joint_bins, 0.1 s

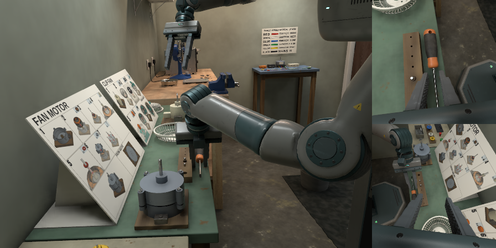R joints 52 93 -63 124 -75 50 -35, 462 -397 310, 30 49 -82, 86 -52 0, 55. L joints 28 -2 -60 86 -139 80 -39, 433 -214 18, -9 -46 -88, -98 20 0, 26. Torso joints 912. Base. Camera 603 570 403, -16 -94 -30, -98 18 -5

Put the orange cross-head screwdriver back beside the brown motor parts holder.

128 128 128 128 128 128 128 110 129 129 128 132 129 131 130 52 128 128 128 128
